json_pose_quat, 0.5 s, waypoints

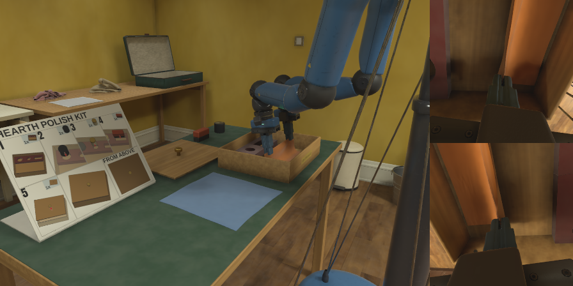R 376 -246 837, -19 0 -98, 98 0 -19, 2. L 375 -34 838, -18 0 -98, -98 0 18, 2. Base. Camera -99 1052 1245, 52 -80 -31, -84 -55 -1
{"right": {"position": [0.376, -0.246, 0.837], "rotation": [0.065, -0.703, -0.705, 0.067], "gripper": 0.002}, "left": {"position": [0.375, -0.034, 0.838], "rotation": [0.064, 0.705, -0.703, -0.065], "gripper": 0.002}, "base": [0.000, 0.000, 0.000]}

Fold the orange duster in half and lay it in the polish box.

{"right": {"position": [0.418, -0.245, 0.799], "rotation": [0.106, -0.698, -0.701, 0.104], "gripper": 0.000}, "left": {"position": [0.417, -0.033, 0.799], "rotation": [0.102, 0.701, -0.698, -0.105]}}
